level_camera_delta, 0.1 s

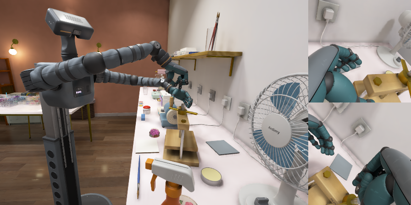R 125 124 707, 14 98 -11, 97 -11 22, 0, tips 21 44 80, 17 47 124, 6 44 74, -10 40 66, -22 38 60. L 153 210 795, -11 48 -87, -99 0 13, 73, tips 15 -3 124, 21 -91 126, 4 -91 125, -12 -91 122, -28 -92 108. Camera 412, 1 26 97, 100 -3 0

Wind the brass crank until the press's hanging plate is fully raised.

R500500500t501500501i500502501m500500500r500500500l500500500 L499503497498500500500t500500500i500500500m500501500r500500500l500499500
